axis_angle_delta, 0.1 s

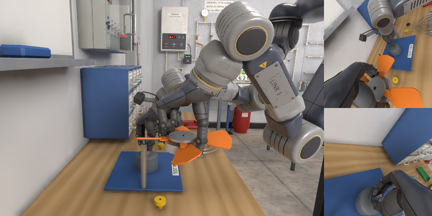R 576 4 85, 1 7 -100, 63 -78 -5, 7, tips 11 33 124, 22 53 122, 6 55 121, -9 41 60, -21 40 54. L 481 260 197, 0 0 -100, -71 70 0, 63, tips 16 -7 125, 24 -84 125, 7 -85 125, -10 -43 56, -22 -42 51. Base. Camera 521 693 359, 1 -98 -21, -100 -1 2

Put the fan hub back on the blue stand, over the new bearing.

right position: -0.6 0.0 -2.4; rotation: 0.00 0.21 0.98 6.7; gripper: 0.0; thumb: 0.6 1.5 -0.4; index: 0.0 0.1 0.1; middle: 0.0 0.0 0.1; ring: -0.1 0.1 -0.1; little: 0.0 0.1 -0.1
left position: 0.1 0.0 0.1; rotation: 0.33 0.94 -0.04 0.1; gripper: 4.8; thumb: 0.2 -3.0 -0.4; index: -0.2 1.4 -0.2; middle: -0.1 1.5 -0.3; ring: 0.0 0.0 0.0; little: 0.1 0.1 0.1
base: 0.0 0.0 0.0
